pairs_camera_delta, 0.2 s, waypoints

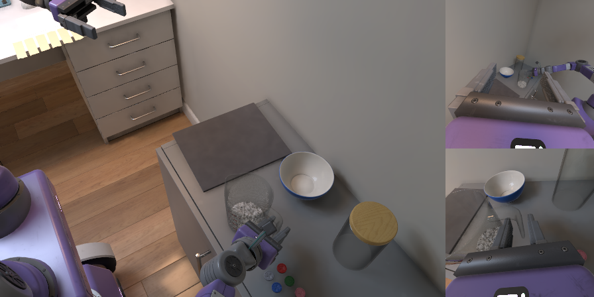R 132 191 895, 59 -23 77, 74 54 -40, 33. L -268 -295 849, 87 43 -23, -48 69 -54, 94. Camera 1723, 0 -59 -80

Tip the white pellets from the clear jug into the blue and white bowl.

R: position x=+3 y=-1 z=+5
